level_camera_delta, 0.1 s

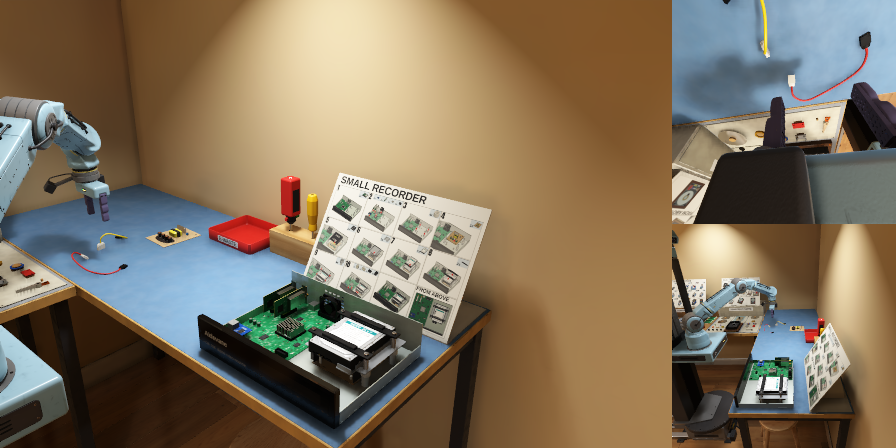R -665 523 1400, 0 100 2, 77 1 -64, 66. Base. Camera 656, 1 37 93, 100 -2 0

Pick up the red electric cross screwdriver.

R506475482499500500500
